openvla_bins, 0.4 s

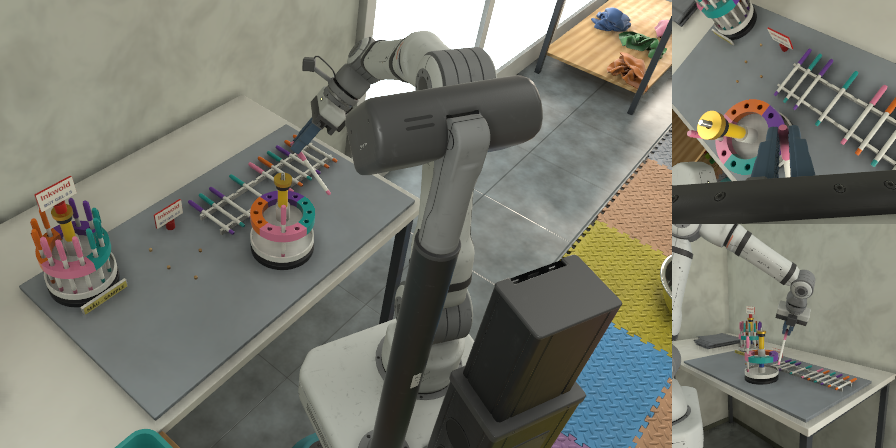R -78 -161 1322, -64 68 35, -7 -51 86, 9. Base. Camera 1033, 6 -71 -70

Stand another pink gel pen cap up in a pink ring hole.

140 140 76 135 70 144 15 128 128 128
